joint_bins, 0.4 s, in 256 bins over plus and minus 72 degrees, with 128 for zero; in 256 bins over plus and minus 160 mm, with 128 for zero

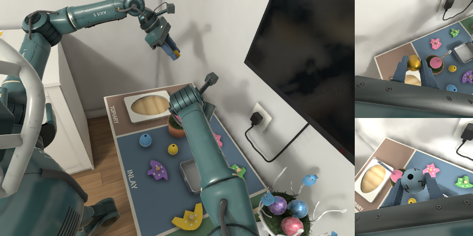R joints 113 8 -96 87 -101 57 52, 542 119 246, 57 41 -71, 58 -81 0, 45. L joints 134 65 -115 85 -65 63 155, 564 355 310, 59 -35 -73, -63 -76 -15, 26. Torso joints 262. Base. Camera 227 -232 689, 38 57 -73, 89 -45 11

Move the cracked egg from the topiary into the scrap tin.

120 145 118 153 104 125 151 96 128 128 128 128 128 128 128 1 128 128 128 128
